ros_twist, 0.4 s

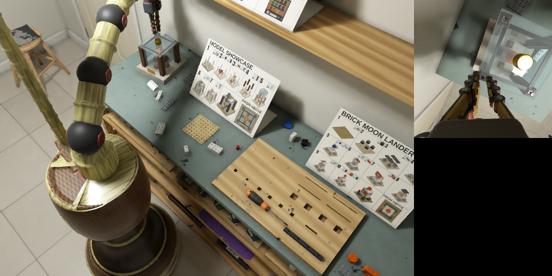R 645 532 190, 0 0 -100, -77 -63 0, 15. Base. Camera -54 -830 1298, 35 47 -81, 79 -61 -1

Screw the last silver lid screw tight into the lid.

twist: {linear: {x: -0.004, y: -0.015, z: 0.001}, angular: {x: -0.01, y: -0.01, z: 2.24}}
gripper: {position: 0.015}
cmd_vel: {linear: {x: 0.000, y: 0.000}, angular: {z: 0.000}}
